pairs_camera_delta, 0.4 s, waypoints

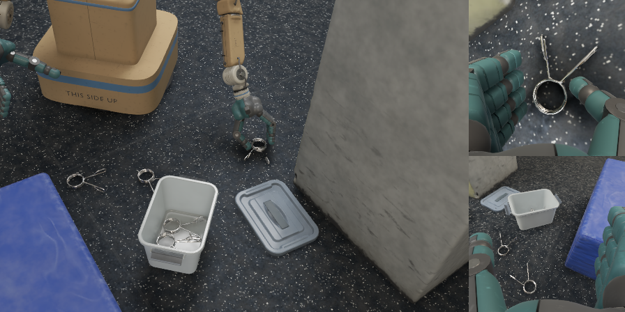R -600 -202 1498, 73 69 0, -53 56 -64, 156, tips 0 -96 181, 43 93 184, 14 93 184, -14 93 184, -43 93 184. L 93 -63 2000, 34 90 27, -94 34 5, 65, tips 0 47 180, 43 -44 184, 14 -44 184, -14 -44 184, -43 -44 184. Camera 1454, 8 -68 -73

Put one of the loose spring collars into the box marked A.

R: position x=+0 y=+0 z=+0 rotation rx=-0.1 ry=+0.1 rz=+0.0 | L: position x=-1 y=+9 z=+9 rotation rx=+0.1 ry=+0.0 rz=-0.1 grip=-21 thumb thumb_x=+0 thumb_y=-16 thumb_z=-2 index index_x=+0 index_y=+8 index_z=-1 middle middle_x=+0 middle_y=+8 middle_z=-1 ring ring_x=+0 ring_y=+8 ring_z=-1 little little_x=+0 little_y=+8 little_z=-1
